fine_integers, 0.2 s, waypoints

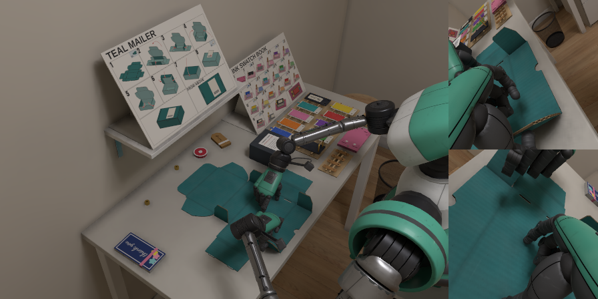R 475 -21 16, 0 1 -100, -1 100 1, 56, tips 16 -3 124, 15 92 126, 7 44 73, -10 41 65, -21 39 59. L 387 107 35, 0 -13 -99, -1 99 -13, 28, tips 16 -17 107, 16 -76 107, 6 -44 74, -10 -40 66, -22 -40 59. Base. Camera -14 855 1112, 47 -60 -64, -80 -60 -1
47486,-2131,1599,146,-31411,-214,5633,1577,-337,12372,1528,9208,12558,657,4385,7279,-967,4071,6505,-2090,3903,5879,38660,10726,3495,-229,31327,-2113,2847,1565,-1653,10704,1624,-7615,10734,638,-4387,7385,-955,-3992,6586,-2155,-3951,5945,0,0,0

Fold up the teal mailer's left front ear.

47411,-2374,-119,164,-31335,-38,5328,1489,33,12421,1513,9292,12569,658,4386,7290,-969,4070,6501,-2061,3906,5896,38894,7545,3937,-240,31354,-2139,2802,1607,-1669,10600,1624,-7626,10739,639,-4388,7393,-959,-4043,6532,-2131,-3954,5866,5,-1,3
